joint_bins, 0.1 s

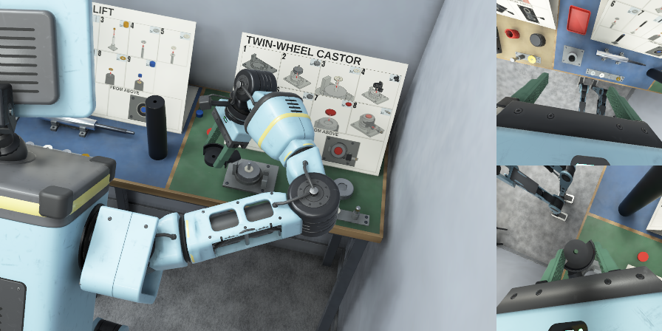R joints 150 69 -107 107 -55 92 95, 434 -320 143, -23 34 -91, 83 55 0, 54. L joints 161 42 -96 87 -64 110 -132, 512 261 317, 0 0 -100, 0 -100 0, 110. Torso joints 279. Base. Camera -435 -490 1175, 64 6 -77, 19 -98 8

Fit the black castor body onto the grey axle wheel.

127 131 129 125 126 125 137 112 127 128 128 129 128 127 128 255 130 128 128 128
